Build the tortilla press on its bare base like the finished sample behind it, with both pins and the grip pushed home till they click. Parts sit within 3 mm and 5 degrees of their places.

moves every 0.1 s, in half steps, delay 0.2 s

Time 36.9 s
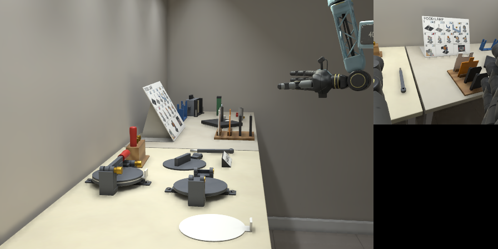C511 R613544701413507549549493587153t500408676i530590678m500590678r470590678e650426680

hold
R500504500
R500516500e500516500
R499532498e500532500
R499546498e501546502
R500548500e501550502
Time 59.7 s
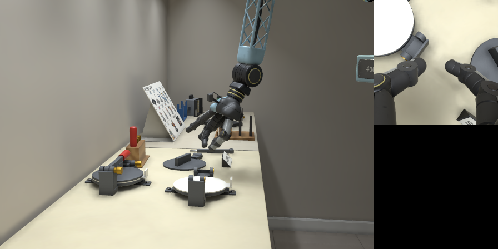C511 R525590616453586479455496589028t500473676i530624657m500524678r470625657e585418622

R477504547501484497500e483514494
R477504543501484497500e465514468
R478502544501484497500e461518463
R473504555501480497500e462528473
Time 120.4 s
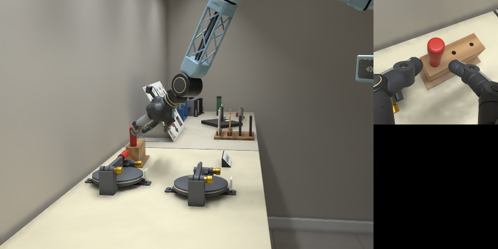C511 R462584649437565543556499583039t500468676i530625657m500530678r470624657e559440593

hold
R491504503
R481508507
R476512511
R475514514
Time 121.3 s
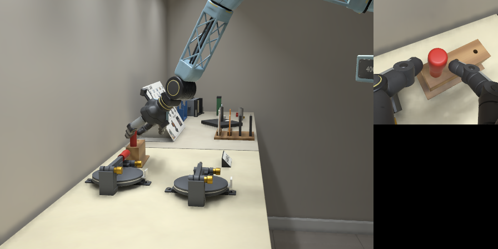C511 R456587652437565543556499583039t500468676i530625657m500530678r470624657e557446594

hold
Rt500504500m500496500
R500500500t500507500m500493500
Rt500510500m500490500
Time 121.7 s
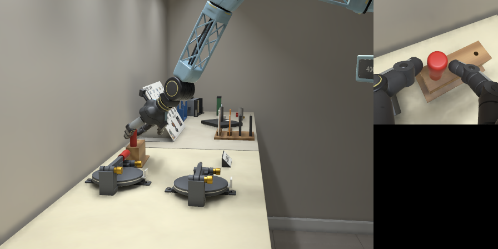C511 R455588653437565543556499583039t500468676i530625657m500530678r470624657e557447594

Rt500503499i500499501m500495499
Rt500514495i500495504m500479492r500497503
Rt500525489i500493506m500463481r500494505
Rt500533484i500493506m500453472r500492506
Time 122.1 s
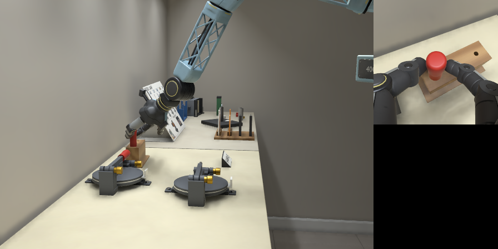C511 R455588653437565543556500583024t500475676i530624657m500522678r470624657e557447594

Ri500492506r500492506
R500496500i500492506m500453472r500492506
R500490500i500492506r500492505
R500480500i500492505r500492505
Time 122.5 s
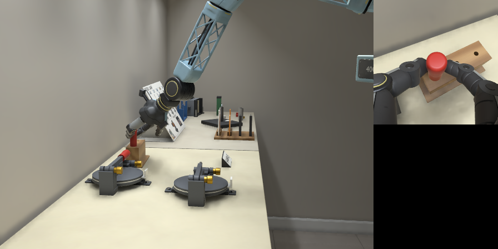C511 R455588653437565543556500583020t500478675i530615665m500521677r470615664e557447594

R500468500i500492505r500492505
R502462499i500493504r500493504
R502466499i500493504r500492504
R500476500r500493504
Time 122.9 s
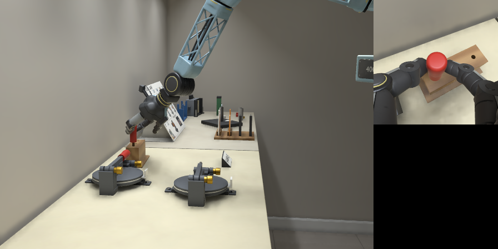C511 R455583653437565543556500583020t500478675i530605671m500521677r470605670e558444594

hold
R500498500i500497501r500495503
hold
hold
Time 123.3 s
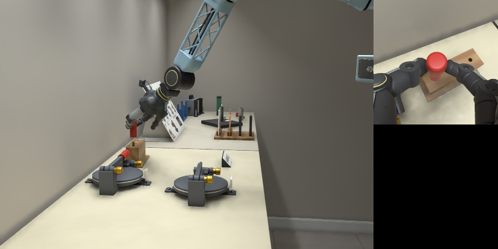C511 R455579653437565543556500583020t500478675i530600675m500521677r470598675e559440593

R517486489486506497500i500497501
R540476475471514492500
R565470463458520486500
R584480450448524481500
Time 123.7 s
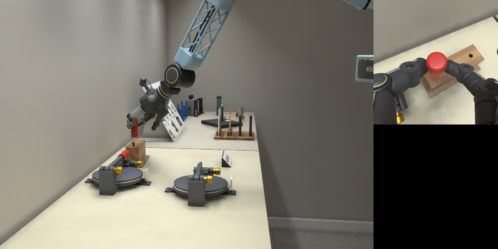C511 R457577651439569540559504581020t500478675i530596676m500521677r470595676e560438594

R592492444442526481500
R597506445439526480500
R597516445437526479500
R596524443437526479500
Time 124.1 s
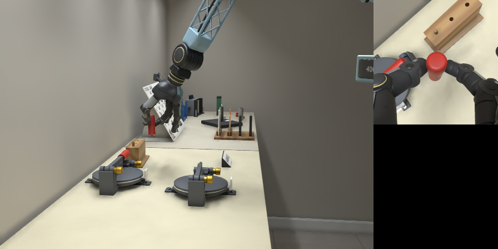C511 R478575639457588517576526560020t500478675i530595676m500521677r470595676e571421598

R594532442439526480500e532500569
R592536442439526480500e529514579
R590542443437526481500
R587550440437526481500
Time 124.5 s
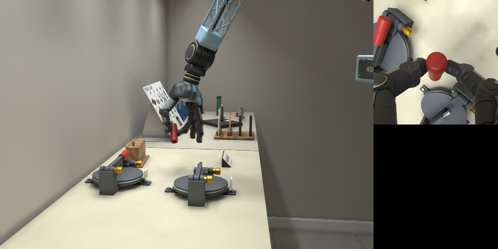C511 R499582626470594484589534529020t500478675i530595676m500521677r470595676e578419612

R580560438437526481500
R566562441440524482500
R546554453452520486500
R525542465466514489500
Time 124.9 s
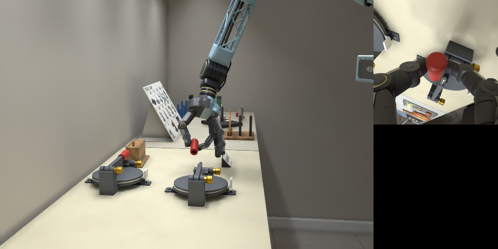C511 R514591614475585454596529500020t500478675i530595676m500521677r470595676e581427626

R513526478481506494500
R507514489490504497500
R505506496495502498500
R503502497
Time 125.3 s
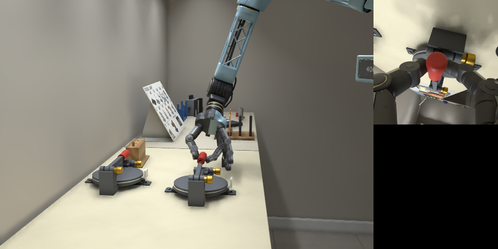C511 R519599607475575439597521487020t500478675i530595676m500521677r470595676e581440636

hold
hold
R496500495501494502500
R493502492501490502500
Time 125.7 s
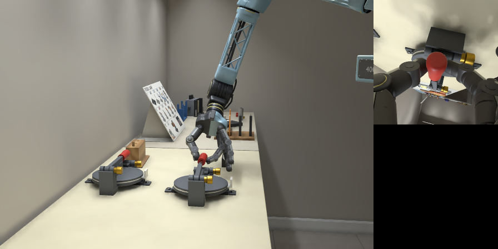C511 R519599606476574438597520486020t500478675i530595676m500521677r470595676e581442636

R492502490
R497500491500496500500
R501498491
R499498492
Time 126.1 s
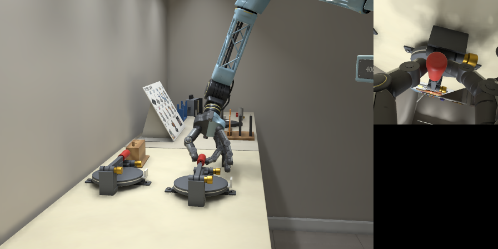C511 R518600605478574437597520490020t500478675i530595676m500521677r470595676e579443635

R498500488
R499500485
R500498483
R501498485500502500500
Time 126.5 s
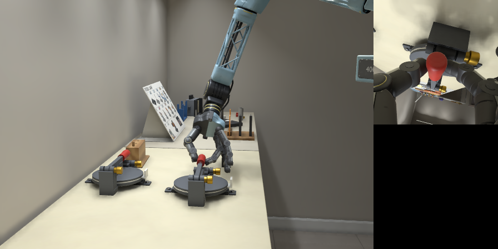C511 R518600603479574437597520491020t500478675i530595676m500521677r470595676e579442634

R504500483500504500500
R507500485500504500500
R506500483500504500500
R504500482500504500500
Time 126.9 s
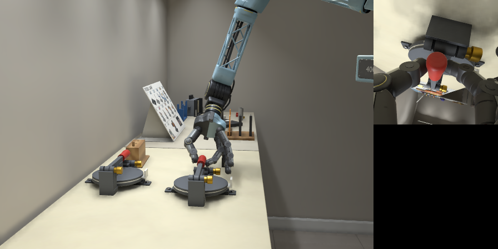C511 R518600599477574437597520489020t500478675i530595676m500521677r470595676e579442634

R502500478
R500498477
R497498480
R496500478
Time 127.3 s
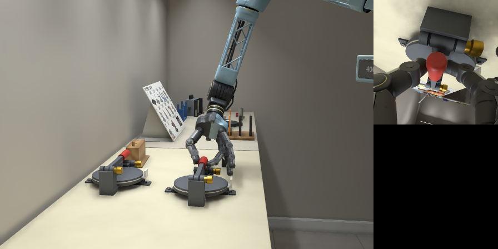C511 R519600595476574438597520487020t500478674i530595676m500521677r470595676e579441634

hold
R498500477
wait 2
R498500484
R499500492
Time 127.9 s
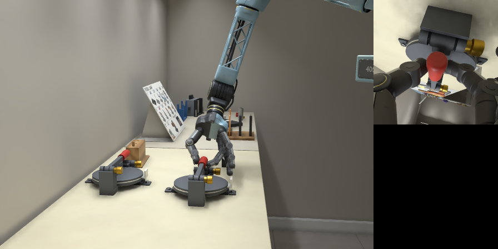C511 R519600595476575438597520487020t500478674i530595676m500521677r470595676e579440633

R501500497
R501500504
R501500504
Rt500524490m500462481
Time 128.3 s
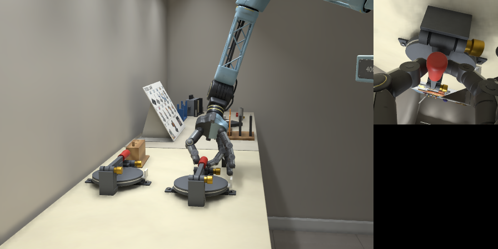C511 R519600595476575438597520487020t500478674i530595676m500521677r470595676e579441633

Rt500508497m500486495
R501500504t500499500m500500501
Rm500501500
R498500501
